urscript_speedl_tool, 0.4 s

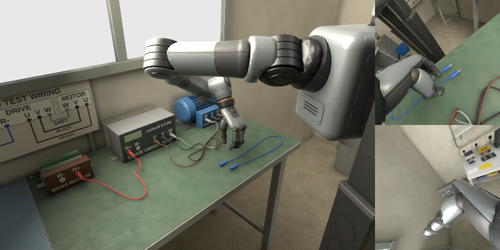R 687 1 1030, -62 39 68, 78 32 54, 96, tips 17 -13 122, 29 106 123, 6 107 125, -18 107 121. L 140 496 803, -10 99 3, -57 -8 81, 27, tips 17 -25 124, 25 -69 125, 6 -68 124, -13 -40 66. Base. Camera 566, -2 46 89, 100 3 0

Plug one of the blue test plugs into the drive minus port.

speedl(in_tool([0.000, 0.000, 0.000, 0.00, 0.00, 0.00]), a=5) # right
rq_move(0) # right
set_thumb([0.000, 0.000, 0.000]) # right
set_index([0.000, 0.000, 0.000]) # right
set_middle([0.000, 0.000, 0.000]) # right
set_ring([0.000, 0.000, 0.000]) # right
speedl(in_tool([0.051, -0.043, 0.029, 0.10, 0.05, -0.25]), a=5) # left
rq_move(183) # left
set_thumb([0.000, 0.000, 0.000]) # left
set_index([0.000, 0.000, 0.000]) # left
set_middle([0.000, 0.000, 0.000]) # left
set_ring([0.000, 0.000, 0.000]) # left
set_base([0.000, 0.000, 0.000])
